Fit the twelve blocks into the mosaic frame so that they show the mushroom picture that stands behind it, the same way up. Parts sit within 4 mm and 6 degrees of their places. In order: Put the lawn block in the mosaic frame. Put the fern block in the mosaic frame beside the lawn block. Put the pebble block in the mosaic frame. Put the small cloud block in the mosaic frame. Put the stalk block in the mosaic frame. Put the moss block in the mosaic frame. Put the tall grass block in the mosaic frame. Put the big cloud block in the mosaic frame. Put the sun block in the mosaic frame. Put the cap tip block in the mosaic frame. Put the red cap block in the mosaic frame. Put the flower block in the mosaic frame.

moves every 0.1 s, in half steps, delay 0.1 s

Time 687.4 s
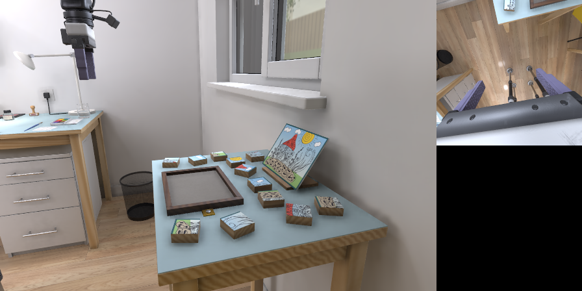C516 R411503429500600501528500404110e409466340

hold
B504499500
B514495500
B529490500
B543485500
B554482500
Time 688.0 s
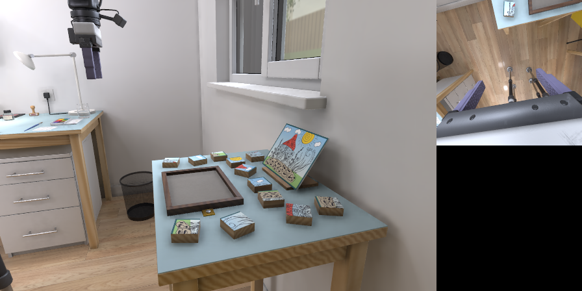C516 R418503429500600501528500404110e414466340

B559480500
B561480500
B557481500
B550483500
B539487500
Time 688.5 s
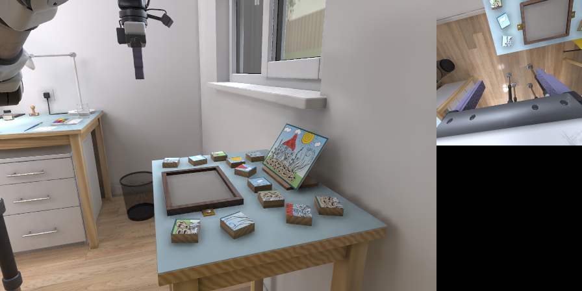C516 R447504428500600501528501404110e444466339

B525492500
hold
hold
hold
hold
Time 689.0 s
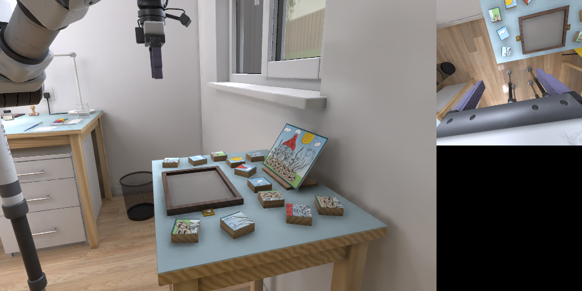C516 R458503428500600501528500404110e456466339

hold
hold
R502500500500498500460
R512508505500488500460
R525520511500472500460
R545544518500450500460
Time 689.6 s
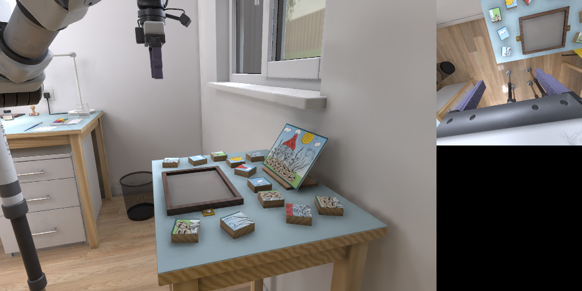C516 R459504428500600501531500405100e456467339

R563566525500432500472e543562526
R574584530500424500500e533546524
R574590530500420500500e529544524
R572596528500420498500e531558526
R574602530500420498500e533574526
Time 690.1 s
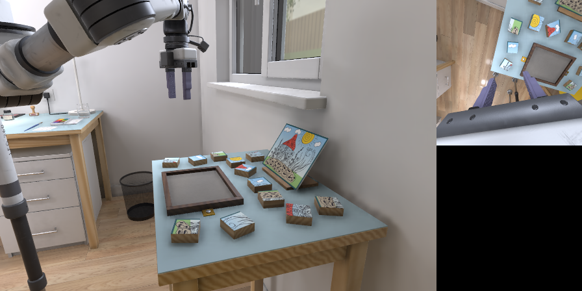C516 R474520434500600500577500436058e465479345

R574608530500420498500e530574528
R574610530500420500500e526572531
R572610528502424500500e522566535
R568606526502430500500e518560533
R551582521502446498500
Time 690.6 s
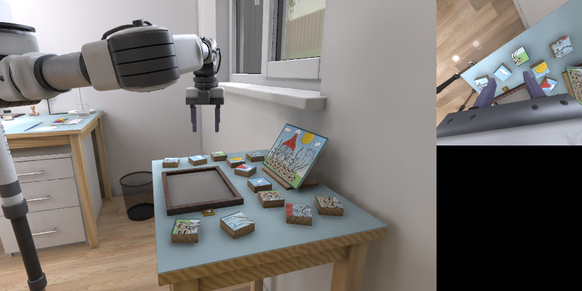C516 R492547442499600500600500499058e472497353

R533554514500462498500
R516526505500482498500
hold
R502500500
hold
